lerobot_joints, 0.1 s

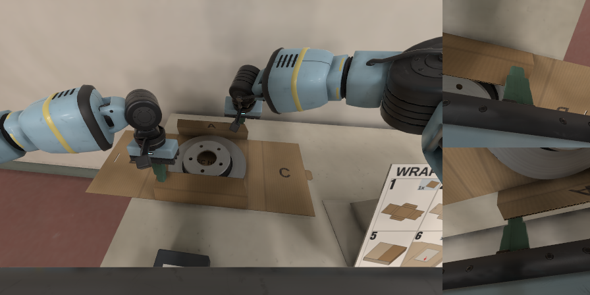R joints 124 9 -120 71 -94 58 -108, 658 -71 112, 39 -4 -92, 12 99 0, 0. L joints 106 39 -91 105 93 -92 61, 434 170 100, -21 2 -98, 11 99 0, 0. Torso joints 432. Base. Head 0 50. Camera 177 0 538, 64 0 -77, 0 -100 0
{"right_j1.pos": 123.9, "right_j2.pos": 9.4, "right_j3.pos": -119.7, "right_j4.pos": 70.6, "right_j5.pos": -93.9, "right_j6.pos": 58.2, "right_j7.pos": -107.6, "right_grip.pos": 0, "left_j1.pos": 105.8, "left_j2.pos": 38.6, "left_j3.pos": -90.6, "left_j4.pos": 105.4, "left_j5.pos": 93.4, "left_j6.pos": -92.1, "left_j7.pos": 60.7, "left_grip.pos": 0, "t1.pos": 432.1, "forward.pos": 0.0, "left.pos": 0.0, "turn_left.pos": 0.0, "pan.pos": 0.0, "tilt.pos": 50.0}

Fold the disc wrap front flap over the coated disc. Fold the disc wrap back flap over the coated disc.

{"right_j1.pos": 124.8, "right_j2.pos": 10.3, "right_j3.pos": -121.5, "right_j4.pos": 76.8, "right_j5.pos": -96.4, "right_j6.pos": 57.2, "right_j7.pos": -101.6, "right_grip.pos": 0, "left_j1.pos": 105.2, "left_j2.pos": 34.1, "left_j3.pos": -90.7, "left_j4.pos": 94.2, "left_j5.pos": 96.2, "left_j6.pos": -94.6, "left_j7.pos": 54.3, "left_grip.pos": 0, "t1.pos": 431.6, "forward.pos": 0.0, "left.pos": 0.1, "turn_left.pos": 0.0, "pan.pos": 0.0, "tilt.pos": 50.0}
